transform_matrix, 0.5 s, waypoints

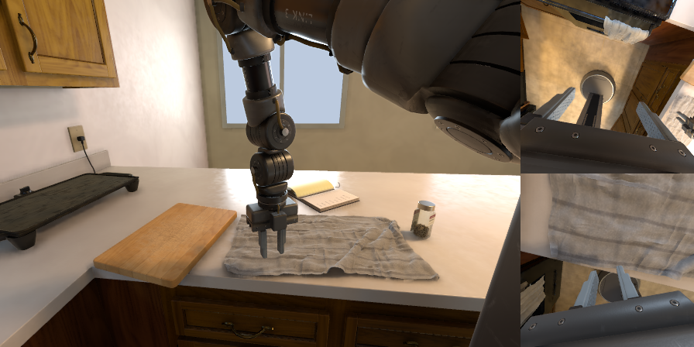R 270 -563 69, -1 0 -100, -90 -43 1, 33. L 455 -45 405, 0 0 -100, 0 -100 0, 110. Camera 249 -50 432, 9 -95 -31, -100 -8 -2
right matrix: 0.430 -0.903 -0.006 0.270 -0.903 -0.430 -0.003 -0.563 0.000 0.006 -1.000 0.069; gripper: 0.033
left matrix: 1.000 0.000 0.000 0.455 0.000 -1.000 0.001 -0.045 0.000 -0.001 -1.000 0.405; gripper: 0.110

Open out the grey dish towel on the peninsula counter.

right matrix: 0.690 -0.723 -0.001 0.388 -0.723 -0.690 0.003 -0.561 -0.003 -0.001 -1.000 0.072; gripper: 0.036
left matrix: 1.000 0.000 0.000 0.455 0.000 -1.000 0.000 -0.045 0.000 0.000 -1.000 0.405
